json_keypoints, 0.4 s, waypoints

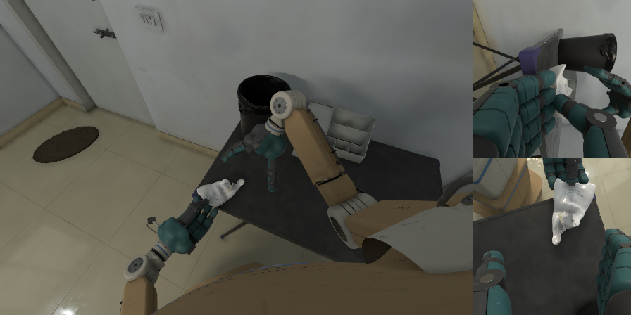R 442 -220 872, -4 34 -94, 90 43 12, 156, tips 0 -97 180, 43 93 184, 14 93 184, -14 93 184, -43 93 184. L 406 -18 771, 56 -81 -17, 9 -14 99, 0, tips 0 14 180, 43 -5 184, 14 -5 184, -14 -5 184, -43 -5 184. Camera 86 -27 1488, 55 -20 -81, -35 -94 0
{"right": {"points": [446.8, -260.7, 984.7, 363.3, -257.6, 861.4, 521.3, -182.2, 882.5], "thumb": [0.0, -96.8, 180.4], "index": [42.7, 93.3, 183.9], "middle": [14.2, 93.3, 183.9], "ring": [-14.2, 93.3, 183.9], "little": [-42.7, 93.3, 183.9]}, "left": {"points": [338.4, 79.4, 791.2, 407.1, -19.0, 781.1, 405.2, -16.2, 761.4], "thumb": [0.0, 13.9, 180.4], "index": [42.7, -5.2, 183.9], "middle": [14.2, -5.2, 183.9], "ring": [-14.2, -5.3, 184.0], "little": [-42.7, -5.2, 183.9]}}

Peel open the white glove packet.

{"right": {"points": [449.8, -243.3, 983.1, 379.5, -268.4, 854.1, 512.0, -155.0, 880.6], "thumb": [0.0, -96.9, 181.1], "index": [42.7, 93.7, 184.0], "middle": [14.2, 93.7, 184.0], "ring": [-14.2, 93.7, 184.0], "little": [-42.7, 93.7, 184.0]}, "left": {"points": [338.0, 78.8, 791.6, 406.7, -19.5, 781.6, 404.8, -16.8, 761.8], "thumb": [0.0, -14.0, 165.6], "index": [42.7, 6.9, 178.2], "middle": [14.2, 6.9, 178.2], "ring": [-14.2, 7.9, 178.3], "little": [-42.7, 6.9, 178.2]}}
